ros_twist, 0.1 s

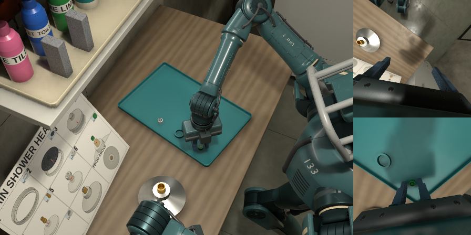R 397 -116 22, 1 0 -100, -94 -35 -1, 28. L 471 332 261, 0 0 -100, 0 100 0, 110. Base. Camera 382 638 1221, 7 -58 -81, -99 -10 -1

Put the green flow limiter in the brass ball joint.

right_twist: {linear: {x: 0.000, y: 0.000, z: 0.000}, angular: {x: 0.00, y: 0.00, z: 0.00}}
right_gripper: {position: 0.000}
left_twist: {linear: {x: 0.000, y: 0.000, z: 0.000}, angular: {x: 0.00, y: 0.00, z: 0.00}}
left_gripper: {position: 0.110}
cmd_vel: {linear: {x: 0.000, y: 0.000}, angular: {z: 0.00}}
